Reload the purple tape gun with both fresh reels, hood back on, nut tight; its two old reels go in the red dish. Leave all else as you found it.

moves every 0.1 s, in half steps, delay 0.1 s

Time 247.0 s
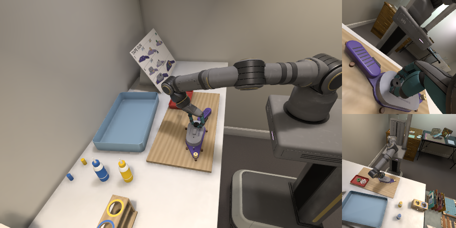C540 R513648408500600500586500448019t513524604i518556605m503556605e550573380

Rt501505499i499495499
hold
Rt501505499m500498500
Rt500502500i500498500m500499500e499506497
Rt500499500i500501500m500501500
Rt500499500m500501500
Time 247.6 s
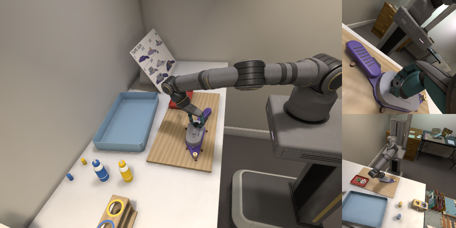C540 R513648408500600500586500449021t512523605i518557606m503556605e550573379

Rt500498500i500502500m500502500
Rt500497500i500502500m500503500
R502498501500496500500t500495500i500505500m500505500
R502492501500472500500
R500486500500442500500i500502500
R499484502500406500500e509500449
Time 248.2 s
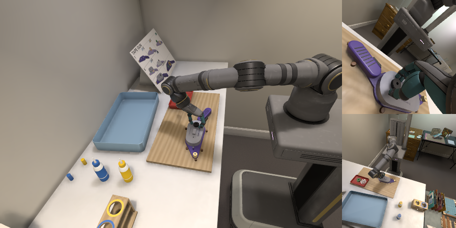C540 R513647408500600500590500456031t512518605i518562606m503562605e550573378

R500486500500382500500e517496424
R500490500500366500500e529488405
R500494500500360500500
R500496500501358498500
R502498501503358499500
